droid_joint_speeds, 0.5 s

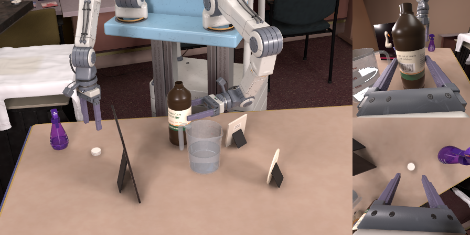R joints -7 55 89 0 35 -149, 765 -124 123, 0 0 -100, -41 -91 0, 60. L joints 43 92 122 93 92 -34, 596 149 117, 73 -69 0, -69 -73 2, 76. Torso joints 746. Camera 2109 732 1025, -80 -33 -50, -35 93 -4

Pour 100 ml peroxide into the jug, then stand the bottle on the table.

[0.00, 0.00, 0.00, 0.00, 0.00, 0.00, 0.25, 0.00, 0.01, -0.02, 0.01, 0.00, -0.01, 0.17, 0.000]
